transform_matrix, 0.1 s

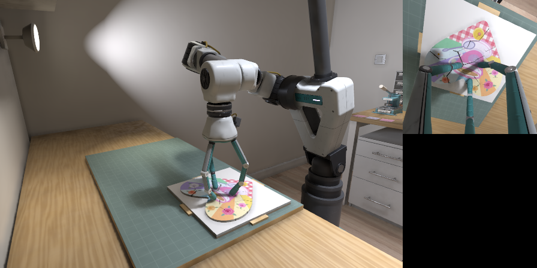R 569 125 843, 0 0 -100, 6 100 0, 46, tips 0 -30 199, 26 14 199, -25 15 199. Base. Camera 850 628 1169, -40 -87 -28, -90 43 -3
matrix: -0.998 0.057 -0.003 0.569 0.057 0.998 0.004 0.125 0.003 0.004 -1.000 0.843; gripper: 0.046; thumb: 0.000 -0.030 0.199; index: 0.026 0.014 0.199; middle: -0.025 0.015 0.199
base: 0.000 0.000 0.000

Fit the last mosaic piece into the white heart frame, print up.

gripper: 0.049; index: 0.027 0.014 0.199; middle: -0.026 0.015 0.199
